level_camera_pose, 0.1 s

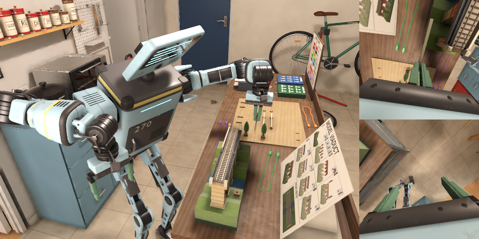R -232 573 625, 0 100 0, -74 0 -67, 110. L 323 581 1045, -1 100 1, -95 -1 33, 5. Base. Camera 788, -2 48 88, 100 5 0
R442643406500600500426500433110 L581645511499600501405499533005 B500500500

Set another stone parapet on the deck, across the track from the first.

L572643501499600500405499533000
